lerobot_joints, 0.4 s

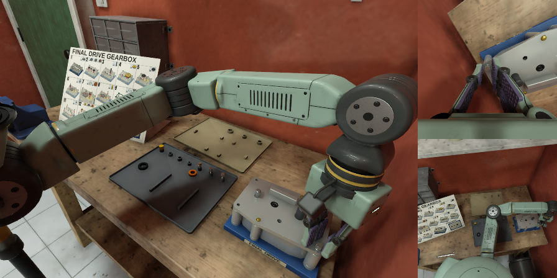R joints -17 102 78 91 79 98 102, 691 -278 94, 2 -5 -100, -3 100 -5, 17. Torso joints 614. Base. Camera 410 -372 432, 40 74 -54, 89 -46 4
{"j1.pos": -16.9, "j2.pos": 101.6, "j3.pos": 78.2, "j4.pos": 91.4, "j5.pos": 78.5, "j6.pos": 98.3, "j7.pos": 101.6, "grip.pos": 14, "t1.pos": 614.3, "forward.pos": 0.0, "left.pos": 0.0, "turn_left.pos": 0.0}

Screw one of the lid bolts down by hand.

{"j1.pos": -17.0, "j2.pos": 102.1, "j3.pos": 78.7, "j4.pos": 91.5, "j5.pos": 78.2, "j6.pos": 97.8, "j7.pos": 92.7, "grip.pos": 0, "t1.pos": 614.3, "forward.pos": -0.1, "left.pos": 0.0, "turn_left.pos": 0.0}
